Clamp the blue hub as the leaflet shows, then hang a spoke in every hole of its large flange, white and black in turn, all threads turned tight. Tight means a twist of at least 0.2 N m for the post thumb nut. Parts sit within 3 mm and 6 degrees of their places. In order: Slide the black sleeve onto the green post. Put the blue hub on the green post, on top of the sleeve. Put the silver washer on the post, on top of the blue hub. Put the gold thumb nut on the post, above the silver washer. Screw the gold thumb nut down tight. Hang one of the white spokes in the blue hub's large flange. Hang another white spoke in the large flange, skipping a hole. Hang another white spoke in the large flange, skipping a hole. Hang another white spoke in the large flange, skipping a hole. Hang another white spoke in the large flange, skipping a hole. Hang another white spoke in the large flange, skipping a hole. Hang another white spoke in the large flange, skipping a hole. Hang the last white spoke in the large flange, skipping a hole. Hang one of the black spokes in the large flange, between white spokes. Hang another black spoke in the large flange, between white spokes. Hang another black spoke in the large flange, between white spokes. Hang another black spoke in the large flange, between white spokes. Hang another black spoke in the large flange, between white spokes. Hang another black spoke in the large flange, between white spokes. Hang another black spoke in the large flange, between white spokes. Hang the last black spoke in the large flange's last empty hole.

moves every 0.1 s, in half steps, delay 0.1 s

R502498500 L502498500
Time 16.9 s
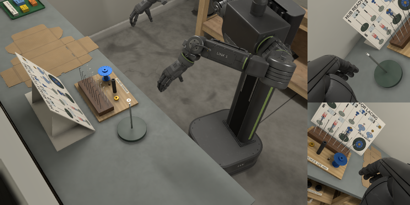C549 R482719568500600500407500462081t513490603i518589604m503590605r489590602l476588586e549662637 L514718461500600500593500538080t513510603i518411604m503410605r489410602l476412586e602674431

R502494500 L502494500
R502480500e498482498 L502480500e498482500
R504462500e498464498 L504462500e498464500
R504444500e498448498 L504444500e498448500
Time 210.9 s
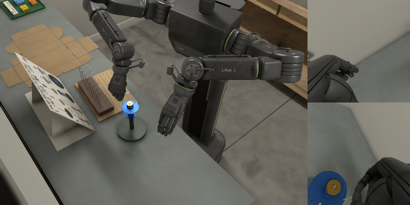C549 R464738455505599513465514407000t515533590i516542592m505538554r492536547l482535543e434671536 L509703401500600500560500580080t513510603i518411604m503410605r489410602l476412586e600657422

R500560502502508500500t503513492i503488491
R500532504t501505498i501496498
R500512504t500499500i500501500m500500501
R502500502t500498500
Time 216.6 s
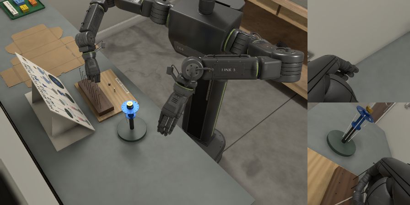C549 R430755501500600500532500405000t515533591i516544592m505537562r492533555l482533550e440695592 L509703401500600500560500580080t513510603i518411604m503410605r489410602l476412586e600658422

R502486500t500503497i501495497m500500498r500501498l500501499
R502478500t500504497i501494497m500500497r500500498l500500498
R502470500t500506497i501494497r500500497
R502472500m500500497l500500498
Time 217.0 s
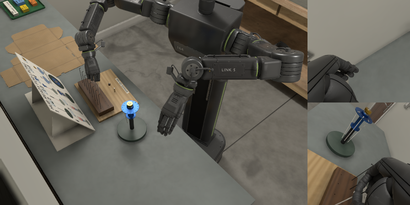C549 R429753501500600500532500405000t515532591i516543592m505537560r492534553l482533548e441695592 L509703401500600500560500580080t513510603i518411604m503410605r489410602l476412586e600658422

Rt501507496i502493496r500500498l500500498
Rt501505497i501495497m500500497r500500498
Ri501496498r500500498l501501498
Rm500500498
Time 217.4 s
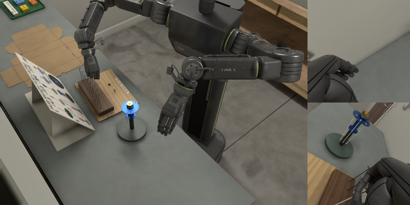C549 R429751501500600500532500405000t515532591i516543592m505537556r492533551l482533546e441695592 L509703401500600500560500580080t513510603i518411604m503410605r489410602l476412586e600658422

Rm500501498r500501499l500501499
R502496502l500501499
R502480502
R502460500r499501499
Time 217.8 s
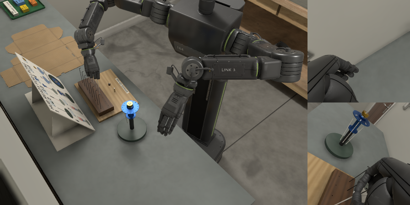C549 R429750501500600500532500405000t515532591i516542592m505538555r492534550l482534545e441695593 L509703401500600500560500580080t513510603i518411604m503410605r489410602l476412586e600658422

R504436500
R504418500
R504396500
R506380496i500495497
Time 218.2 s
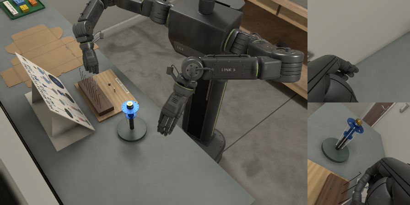C549 R429737501500600500532500405000t515533590i516543592m505538555r491535549l482535544e441694593 L509703401500600500560500580080t513510603i518411604m503410605r489410602l476412586e600658422

R519378477t501506497i501494496m500500499r500501499l500500499
R534390453500498500500t501507496
R553416424500496500500t501508496i502493495m500500499r500501498
R567442402i501492494m500500499e465440413
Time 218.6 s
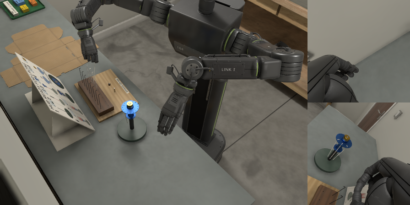C549 R432720496500600500533500406000t515533590i517543592m505538554r491536548l482535544e439691590 L509702402500600500560500580080t513510603i518411604m503410605r489410602l476412586e600658422

R576458391500496498500t501509495e467436401
R578466387e474436395
R580468387498496500500e482436389
R580468387498496500500
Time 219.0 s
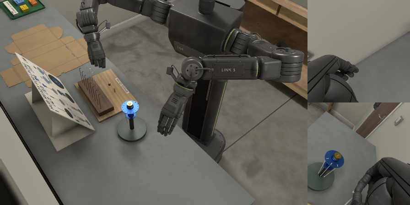C549 R446712476500600501535501406000t514533590i516543592m506538553r491536547l482535543e433678570 L509703401500600500560500580080t513510603i518411604m503410605r489410602l476412586e600657422

R580468387498496500500
R578472387
R574482392498496500500e512458384
R565498406e516470396
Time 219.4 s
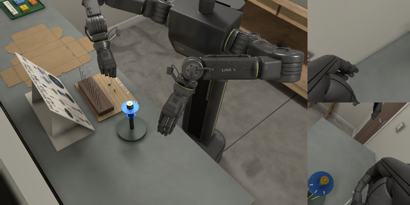C549 R458707456500600501537501407000t514533590i516543592m506538553r491536547l482535543e433669550 L509703401500600500560500580080t513510603i518411604m503410605r489410602l476412586e600657422

R546520438e510488432
R523534469e503504464
R506530492
R500518502t501507496i502492495
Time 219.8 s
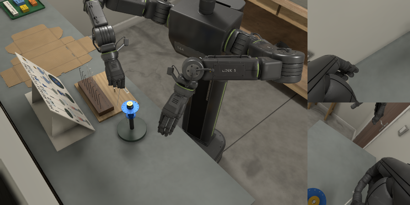C549 R464711448500600501538501407000t514533590i516543592m506538553r491536547l482535543e435667541 L510703401500600500560500580080t513510603i518411604m503410605r489410602l476412586e600657422

Rt501505498i501495497l500501499
Rt501504498i501496497l500501500
Rm500500501r500500501l500500501
hold
